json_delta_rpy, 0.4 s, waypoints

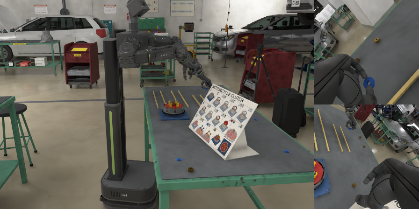R 455 -300 1138, 0 0 -100, 64 77 0, 15, tips 13 20 104, 13 58 105, 5 36 62, -8 34 55, -18 33 50. L 583 238 931, 0 -2 -100, -100 -8 0, 9, tips 15 -24 90, 15 -53 91, 5 -38 53, -9 -36 47, -18 -35 42. Base. Camera 525 -1947 1504, -15 94 -31, 99 15 0

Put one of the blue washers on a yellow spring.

{"right": {"position": {"x": -0.2, "y": -0.3, "z": -0.1}, "rotation": {"roll": -0.1, "pitch": -0.1, "yaw": 0.0}, "thumb": {"thumb_x": 0.5, "thumb_y": 0.3, "thumb_z": -0.1}, "index": {"index_x": -0.1, "index_y": -0.1, "index_z": 0.0}, "ring": {"ring_x": 0.0, "ring_y": -0.4, "ring_z": 0.1}, "little": {"little_x": 0.2, "little_y": 0.0, "little_z": 0.1}}, "left": {"position": {"x": -79.7, "y": -146.4, "z": 24.4}, "rotation": {"roll": -1.8, "pitch": 0.4, "yaw": -17.7}, "grip": 0.00, "thumb": {"thumb_x": 0.7, "thumb_y": -5.3, "thumb_z": -2.2}, "index": {"index_x": 0.9, "index_y": 5.5, "index_z": -2.4}, "middle": {"middle_x": 0.0, "middle_y": 0.0, "middle_z": -0.1}, "ring": {"ring_x": -0.2, "ring_y": -0.2, "ring_z": -0.3}, "little": {"little_x": 0.3, "little_y": 0.0, "little_z": 0.0}}, "base": {"forward": 0.0, "left": 0.1, "turn_left": 0.0}}
